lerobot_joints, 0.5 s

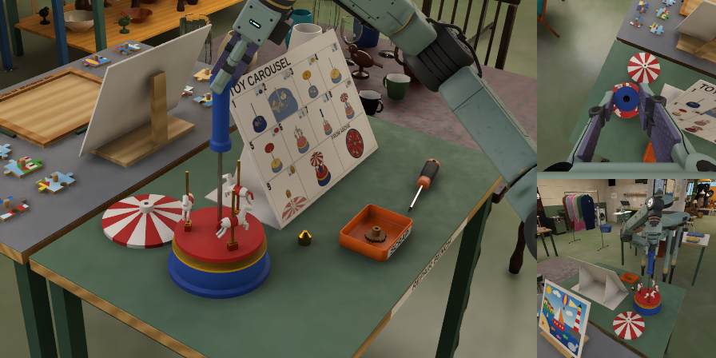R joints 14 118 -58 77 -86 105 40, 720 285 374, 41 23 -88, 50 -87 0, 35. Torso joints 619. Base. Camera -20 1034 835, 55 -65 -52, -74 -67 4
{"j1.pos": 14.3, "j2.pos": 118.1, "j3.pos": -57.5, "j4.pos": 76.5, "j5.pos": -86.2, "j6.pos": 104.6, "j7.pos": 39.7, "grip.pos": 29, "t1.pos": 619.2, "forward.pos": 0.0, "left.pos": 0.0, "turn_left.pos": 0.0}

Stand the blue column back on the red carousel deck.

{"j1.pos": 15.7, "j2.pos": 116.1, "j3.pos": -58.0, "j4.pos": 80.4, "j5.pos": -86.5, "j6.pos": 103.2, "j7.pos": 41.4, "grip.pos": 21, "t1.pos": 619.2, "forward.pos": 0.0, "left.pos": 0.0, "turn_left.pos": 0.0}
